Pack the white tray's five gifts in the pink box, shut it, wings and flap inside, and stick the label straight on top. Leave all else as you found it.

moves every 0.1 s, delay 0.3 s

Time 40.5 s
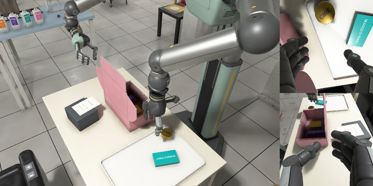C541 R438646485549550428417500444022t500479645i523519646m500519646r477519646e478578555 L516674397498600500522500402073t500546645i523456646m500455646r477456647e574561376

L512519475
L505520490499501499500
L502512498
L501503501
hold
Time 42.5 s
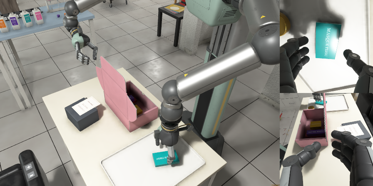C541 R438646485549550428417500444022t500479645i523519646m500519646r477519646e478578555 L525687376500600500518500402070t500544645i523457646m500457646r477457647e584567374

L501508502t500495500i500505500m500505500r500505500e498510502
Li500505500m500505500r500505500
L501500500499501500500t500495500i500505500m500505500r500505500
L501500500t500495500i500505500m500505500r500505500
Lt500495500i500505500m500505500r500505500
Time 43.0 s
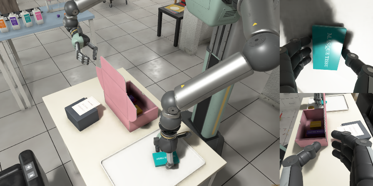C541 R438646485549550428417500444022t500479645i523519646m500519646r477519646e478578555 L525696376500600500517500401061t500540645i523462646m500461646r477460647e581574375

Lt500500499i500505500m500500501r500505500
L501498500i500499500m500499500r500505500
L501489500i500499500r500505500
L501476501t500496500i500501500m500502500r500499500
L499458504500499501500t500492500i500504500m500504500r500501500
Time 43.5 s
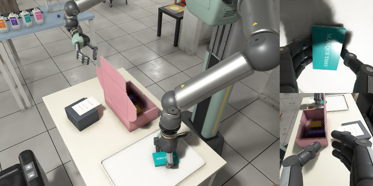C541 R438646485549550428417500444022t500479645i523519646m500519646r477519646e478578555 L525696376500600500516500401056t500538645i523465647m500464647r477465647e581574375

L497447510500498500500t500488498i500505499m500505499r500502499
L489454527500496500500t500491498r500504499
L481471543500493500500t500492498i500505499m500505499r500506499e479490503
L475486553500490499500t500494500i500505500m500505500r500506500
L474495557500490499500t500500502i500501501m500501501r500501501
